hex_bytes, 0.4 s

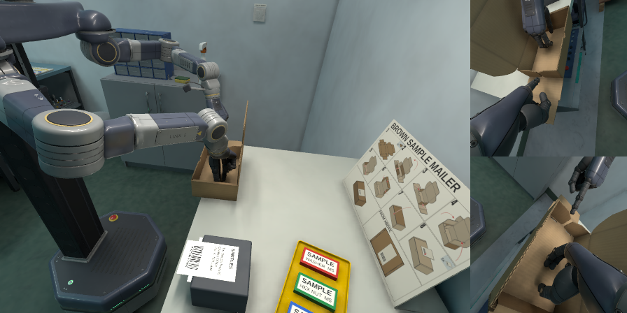R -23 497 588, 9 96 -26, 17 24 95, 35, tips 15 21 124, 23 69 124, 6 73 126, -10 40 66, -21 39 59. L -74 463 865, -18 96 23, -58 -29 76, 0, tips 31 -83 87, 28 -147 93, 5 -40 64, -10 -38 59, -21 -38 54. Base. Camera 1319, 3 56 83, 100 -6 0

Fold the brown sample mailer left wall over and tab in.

807806805800800800780800800800800800800800800800800800800800800800882B41A1EA947DB8D3FFF8008008007F482782B800800800800800800800800800800800800
